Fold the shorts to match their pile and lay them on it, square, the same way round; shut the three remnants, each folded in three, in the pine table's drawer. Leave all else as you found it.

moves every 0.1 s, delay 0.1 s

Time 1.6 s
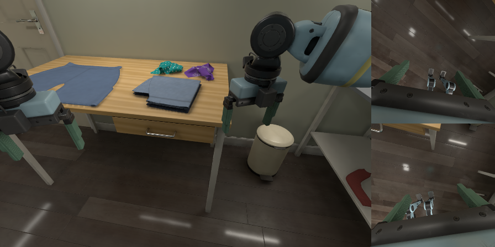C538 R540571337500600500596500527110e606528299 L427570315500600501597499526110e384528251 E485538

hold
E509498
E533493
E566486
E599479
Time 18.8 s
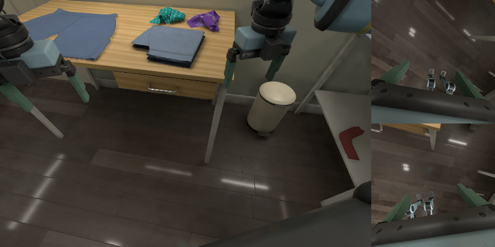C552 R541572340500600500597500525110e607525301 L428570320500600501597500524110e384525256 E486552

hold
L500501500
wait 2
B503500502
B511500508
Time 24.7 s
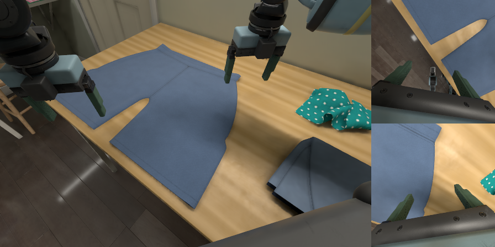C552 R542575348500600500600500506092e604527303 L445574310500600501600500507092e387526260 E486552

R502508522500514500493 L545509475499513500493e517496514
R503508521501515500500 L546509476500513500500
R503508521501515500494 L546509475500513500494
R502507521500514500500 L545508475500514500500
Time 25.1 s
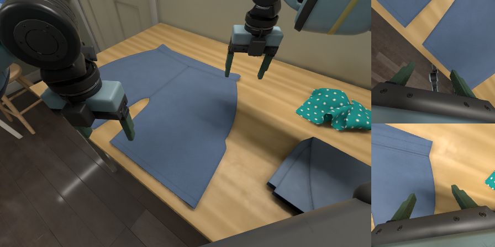C552 R543579356500600500599500487079e601528305 L463578301500600501599500490079e392525264 E486552

R502508521500514500494 L544509475499514500494
R502508521500514500500 L545509476499513499500
R502508521501514500494 L545509476500513499494e533501518
R502508521501514500500 L545509475500513500500e537499518
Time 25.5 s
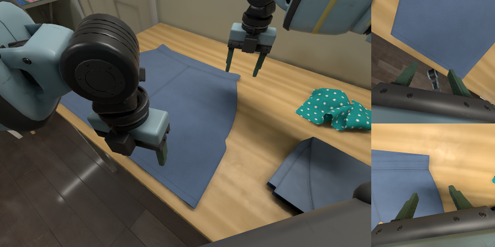C552 R544582365500600499594500467067e596530307 L482581290500600500595500470067e404526272 E486552

R502508521500514500493 L544508476500513500493e540499516
R503508521500514500500 L545508476500513500500
R502508519500513500500 L541508477500512500500
R501505512501508500500 L526506485499508500500
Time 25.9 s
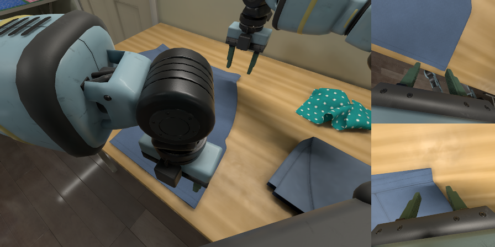C552 R545586375500600499584500446060e587532310 L503585278499600500587501450060e426526280 E486552

L509502495
L500500500500500499500
R500499500500500500500
hold
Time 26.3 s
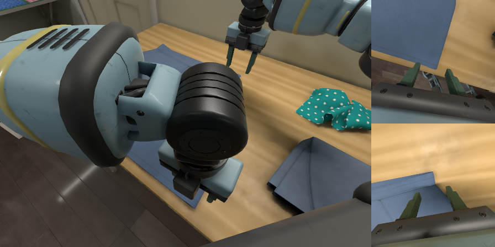C552 R545586376500600500583500444060e586533311 L505586277500600500585500448060e428527281 E486552

hold
R500510503e497502501 L501509499
R501519505e495504502 L502519498
R502524506e495509502 L503523498
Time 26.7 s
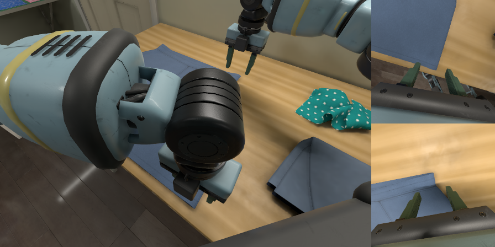C552 R545589377500600500583500444060e586533311 L506589276500600500585500448060e428528281 E486552

R502522505 L503522498
R500516503 L502516499
R499510501 L500511500
R500505500 L500505500
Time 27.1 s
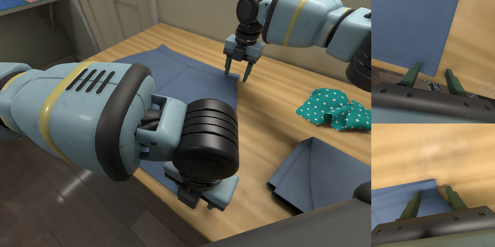C552 R546597379500600500583500444060e584537312 L507597276500600500586500448060e430533282 E486552

hold
L500500500
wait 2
R500502500 L500502500
R500503500 L500503500
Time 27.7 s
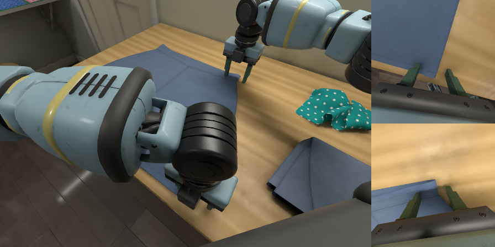C552 R546598379500600500583500444060e584537312 L507598276500600500586500448060e430534282 E486552

R500503500 L500503500
hold
hold
hold
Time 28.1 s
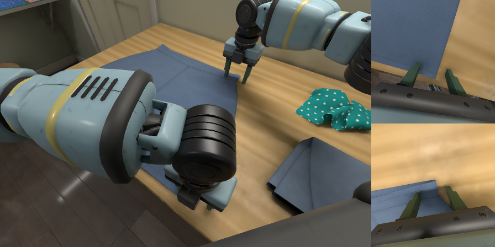C552 R546599379500600500583500444060e584538312 L507599276500600500586500448060e430534282 E486552

R500503500 L500502500
R500505500 L500504500
L500504500
hold
hold
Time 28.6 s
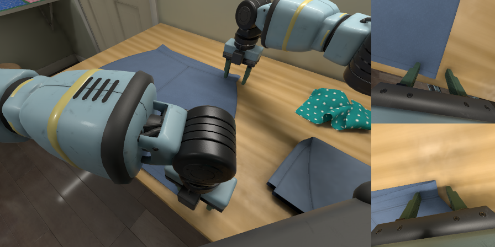C552 R546599379500600500583500444060e584538312 L507599276500600500586500448060e430534282 E486552

R500502500500500500493 L500503500499500500493
hold
hold
hold
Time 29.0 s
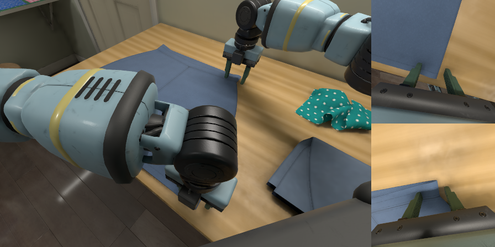C552 R546599379499600501583501444053e584538312 L506599276499600500586501448053e430534282 E486552

R501502500499500499492 L501503500500500499492
hold
hold
hold
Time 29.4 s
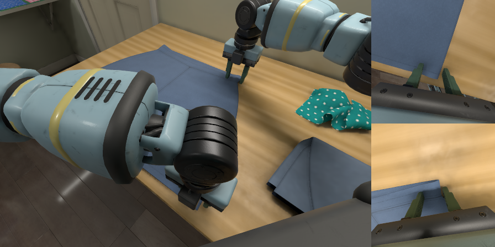C552 R546599379500600500583500444045e584538312 L507599276499600501586501448045e431534282 E486552

R501502500500500500493 L501503499499500499492
hold
hold
hold
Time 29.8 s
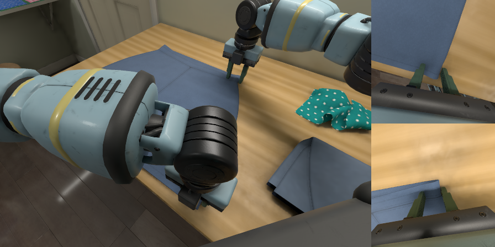C552 R546599379499600501583501444038e584538312 L507599276499600501586501448038e430534282 E486552

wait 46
R501502500499500499490 L500503499499500499490
R501502500499500499490 L500503499499500499490
hold
hold
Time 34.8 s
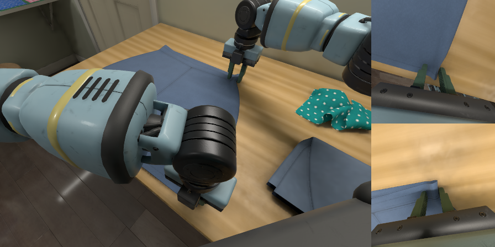C552 R546599379500600500583500444029e584538312 L506599276500600501586501448028e430534282 E486552

R501503499500500500493 L501504499499500500493
hold
hold
hold
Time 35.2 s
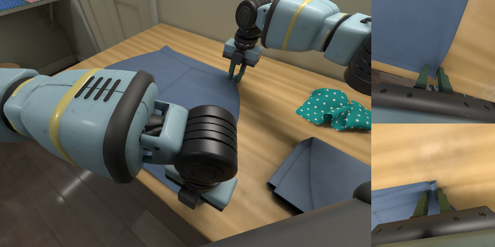C552 R545599379499600501583501444022e584539312 L506599276499600501586501449022e430534282 E486552

R501502500499500499492 L501503499499501499492
hold
hold
R501503500500500500500
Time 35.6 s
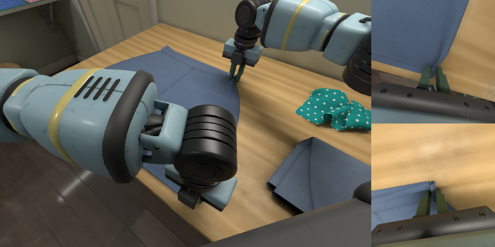C552 R546599379500600500583500444014e584538312 L507599276500600500585501448014e430534282 E486552

R501503500500500500494 L501504499500500499494
hold
hold
L500504499499500500500
hold
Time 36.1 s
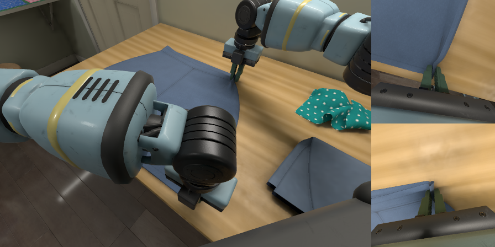C552 R545599379500600500583500444009e584538312 L507599276500600501585500448009e430534282 E486552

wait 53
R500497501 L497492501
R498491502 L494481503
R497486503500500500495 L493474505500500500495
R497484503 L493473505e491482496
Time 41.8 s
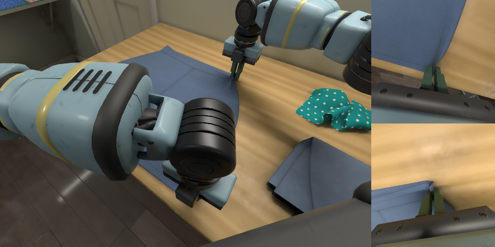C552 R545597379500600500583500444007e582537312 L505594277500600500585500448007e428531281 E486552

R497484503 L494473505
R496485503 L493473506
R494486504 L490475508499500500500
R492486506500501500500 L486477510499501500500
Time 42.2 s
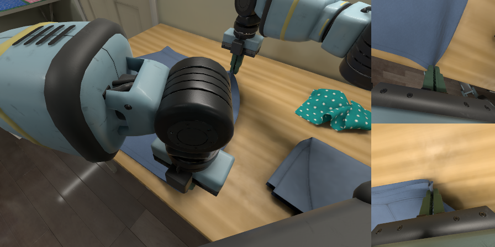C552 R543590381500600500583500444004e579535313 L502583279500600500585500448003e424525280 E486552

R491487507500502500500 L485478511
R491488507 L485478511500501500500
R491488506500502499500 L485478511500501500500
R491487506 L484478511500502500500
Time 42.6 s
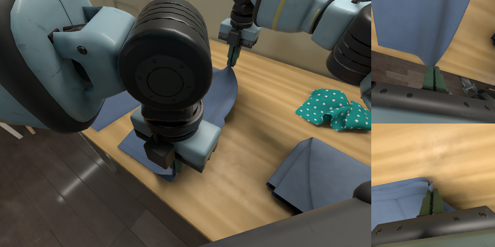C552 R540585383499600500582500442004e573533313 L496574284500600500585500447003e419523278 E486552

R491487507501501500500 L484479512
R491488507 L485478512500501500500
R491488507500502500500 L485478511500502501500
R493490504e454501495 L486480511e492489493
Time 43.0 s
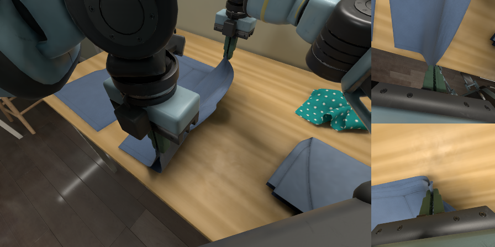C552 R536579386500600500580500441004e556531313 L489563289500600500583500445003e413519274 E486552

R496495501e475501496 L490488506
Re493501498 L497496502500500500500
L501499500
hold
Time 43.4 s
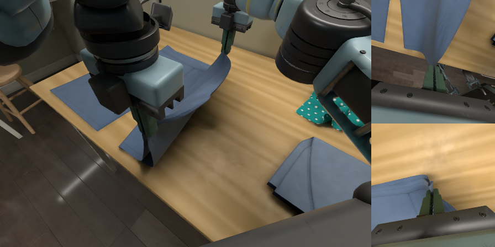C552 R534576387500600500580500440004e549531312 L486558291500600500583500444003e412516273 E486552

hold
hold
hold
hold
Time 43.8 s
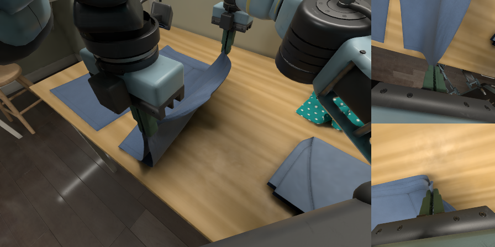C552 R534576387500600500580500440004e549531312 L486558291500600500583500444003e412516273 E486552

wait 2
R500500500
hold
B501503499
B503507497
B506510495
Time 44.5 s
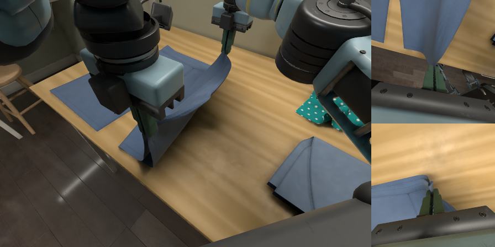C552 R534576387500600500580500440004e549531312 L486558291500600500583500444003e411516273 E486552

B508513494
B509516492
B510519491
B512521490
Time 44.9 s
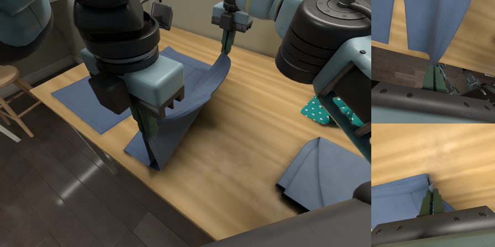C552 R534577387500600500580500440004e550531312 L486558291500600500583500444003e412516272 E486552

B514523489
B515526487
B517529486
B518531485
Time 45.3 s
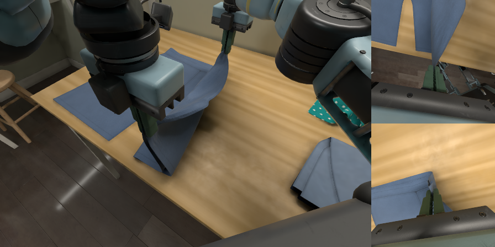C552 R534576387500600500580500440004e549531312 L486558291500600500583500444003e412516273 E486552

B519533484
B520534483
B521536483
B522537482
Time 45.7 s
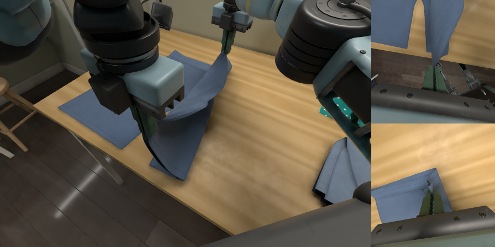C552 R534576387500600500580500440004e551531311 L486558291500600500583500444003e413516272 E486552

B522538482
B523539481
B523539481
B523540480
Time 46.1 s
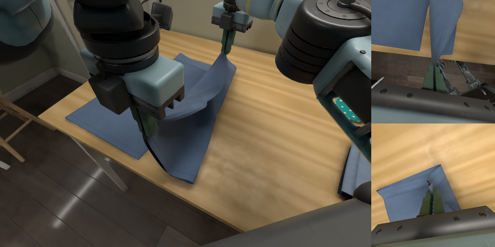C552 R534576387500600500580500440004e551531311 L486558291500600500583500444003e414516271 E486552

B523540481
B523539481
B523538481
B522538481
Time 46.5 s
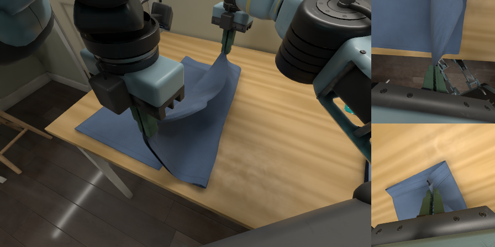C552 R534576387500600500580500440004e550531312 L486558291500600500583500444003e412516273 E486552

B521537482
B521536483
B520535484
B519533484
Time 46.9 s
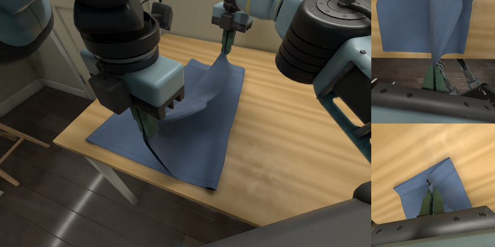C552 R534576387500600500580500440004e551531311 L486558291500600500583500444003e413516272 E486552

B518530485
B517528486
B515527487
B513524488
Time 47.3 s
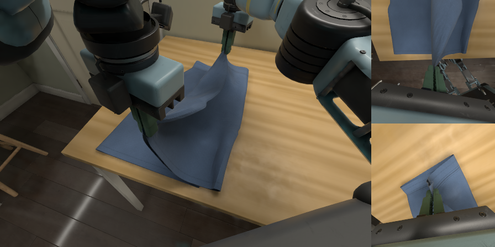C552 R534576387500600500580500440004e551531311 L486558291500600500583500444003e413516272 E486552

B512521490
B511518491
B509516493
B507513494
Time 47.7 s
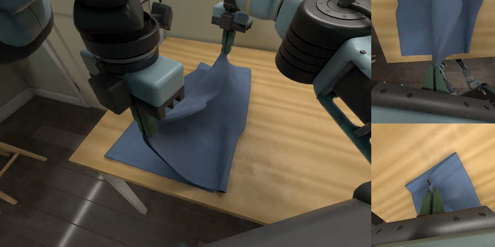C552 R534577387500600500580500440004e550531311 L486558291500600500583500444003e412516273 E486552

B505510495
B504506497
hold
hold
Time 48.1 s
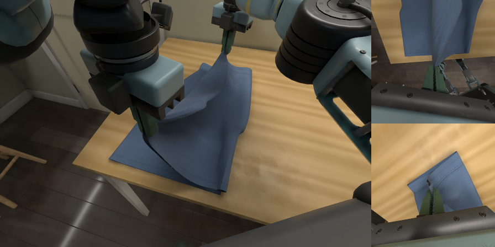C552 R534576387500600500580500440004e550531312 L486558291500600500583500444003e412516273 E486552

hold
hold
hold
hold
hold
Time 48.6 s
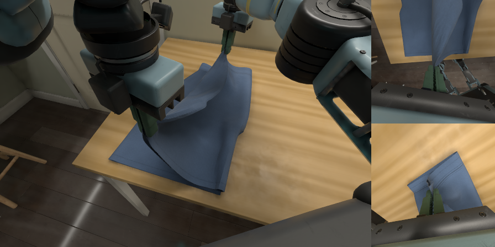C552 R534576387500600500580500440004e550531312 L486558291500600500583500444003e412516273 E486552

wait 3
Re504499502
R501500499e516499503 L500500499
R502499498e523498504 L501500498 B501500501
R503500497e525498503 L502500498 B503499502
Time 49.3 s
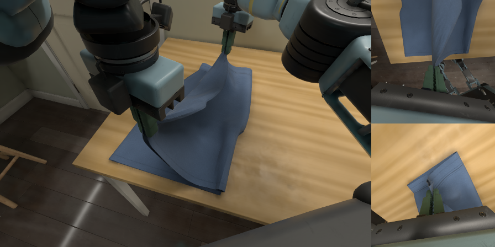C552 R535577387500600500580500440004e552531312 L486558291500600500583500444003e412516273 E486552

R503500497500501500500 L502500497500501500500 B504499503
R505501496 L503500497 B504499503
R506500494 L503500495500501500500 B505500504
R507499493500501501500 L504499494500501500500 B506500504
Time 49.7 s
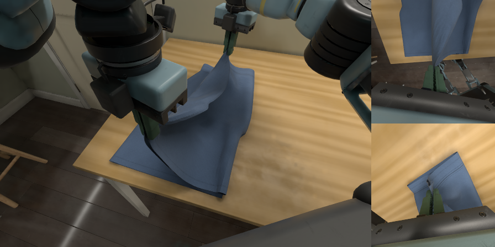C552 R536577385501600500579499439004e562530313 L487558290500600500582500443003e412515273 E486552

R506499493 L504500494 B507499505
R507500492500502500500 L504500494500501500500 B507499506
R509500491 L505500493500502500500 B508499506
R509500490 L505500492 B509499506
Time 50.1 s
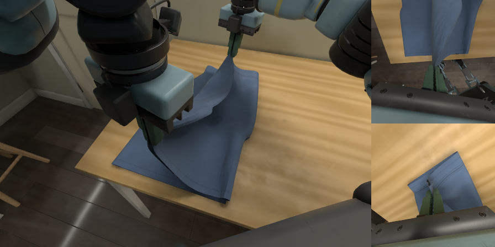C552 R539577381500600500578500438004e573529312 L489558287500600500582500442003e413515273 E486552

R509499490500501500500 L505500492500501500500 B509499506
R510500490500502500500 L505500493499501500500 B509499507
R511499489 L506499491499502500500 B510498507
R510500488500502500500 L506500491500502500500 B510498508
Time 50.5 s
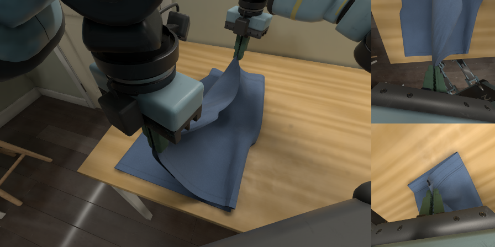C552 R544576376500600501577500436004e585530311 L491558283500600500580500440003e415515274 E486552

R510500488e520496495 L506500491500502500500 B510499508
R510500488499502500500 L505500491 B510499508
R510499488 L504500490500501500500 B510499507
R510500488500502500500 L505500491500502500500 B510499507
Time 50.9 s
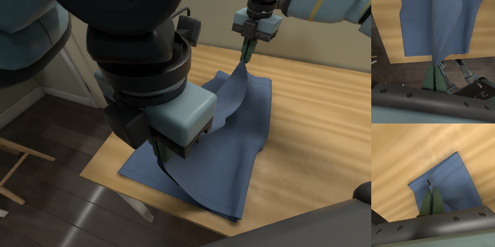C552 R548576372501600500576500435004e591528308 L493558280500600500579500439003e417514274 E486552

R511500489 L506500491 B510499507
R510500489500502500500 L505499492500501500500 B510498507
R509500489 L505499492500502500500 B509498507
R508500490 L505500492 B509499507
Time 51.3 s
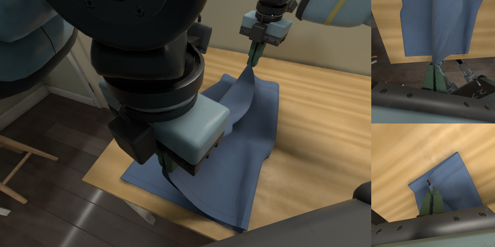C552 R552576367501600500574500433004e599529305 L495558276500600500578500437003e419513274 E486552

R508499490500501501500 L504500492500501500500 B508499506
R507499491500502500500 L503500493500501500500 B508499505
R507500492 L504500493e504494499 B507499505
R506500493 L504500494500501500500e504494499 B506500505
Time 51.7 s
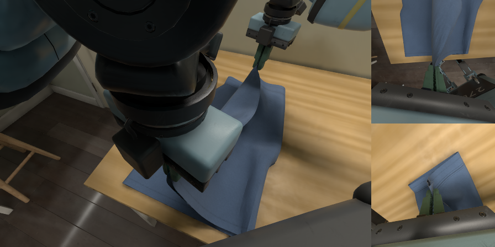C552 R555576363500600501573500432004e604529303 L497558273500600500577500436003e420513275 E486552

R504500493 L502500495500501500500e503498500 B505500504
R504500494500501500500 L501500496500501500500 B504499503
R503500496 L502500497 B504499503
R503500497 L502500497
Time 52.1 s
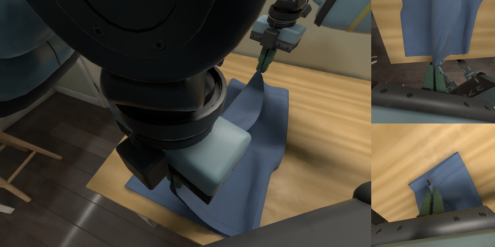C552 R558576360501600500573500431004e607529301 L498558271500600500576500435003e422512275 E486552

R502500498 L501500498 B502500501
hold
hold
hold
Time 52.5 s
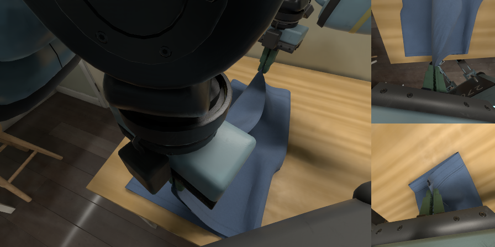C552 R558576359500600500572500431004e608529301 L499558270500600500576500435003e422511275 E486552

hold
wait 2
R497504502498498496500 L494508502497499496500
R494508503496496491500 L489516505494498491500
R492510504495496488500 L485520507492498489500
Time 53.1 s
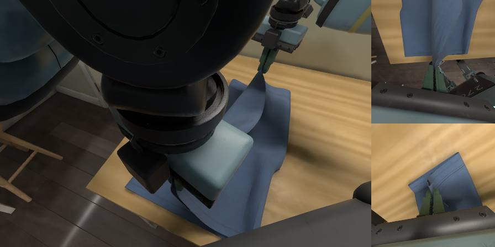C552 R557578360504600498574496433004e604529304 L497561271504600497577495436003e416517275 E486552

R493509505496496488500 L486520507492498489500
R494509504496496489500 L487519507492498489500
R494509504495495489500 L487518507492498489500
R493509505495495489500 L486518507492498489500
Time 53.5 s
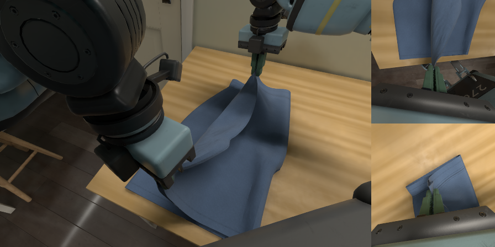C552 R555581361519598493576481437004e596529307 L492568274518597487576478439003e406527273 E486552

R493509505495495489500 L486518507492497490500
R494509505495496489500 L487518507492497490500
R494508505496496489500 L487518507492498489500
R493508505496495489500 L486518507492498489500
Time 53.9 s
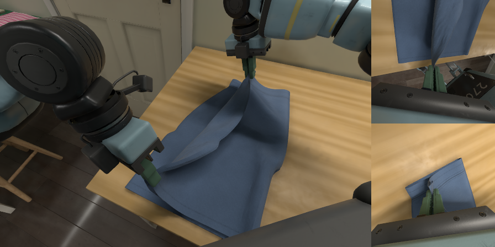C552 R552585363535593488575464445004e583531311 L486575277534591477574459446003e395540268 E486552

R493508504495495488500 L486518507492498489500
R493509505495495488500 L487518507492498490500
R493509506496495489500 L487517508492497490500e485519483
R494508505496495489500 L487516507493497489500
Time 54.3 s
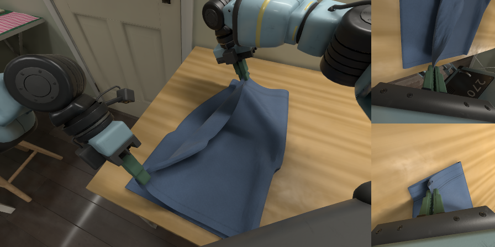C552 R549589366553583484571446454004e565535314 L480584280550580467566440455003e386554259 E486552

R494507505496496490500 L487516507493498490500
R496504503497497494500 L491510504496499494500
R498501501 L497504502
L501500500500500500500
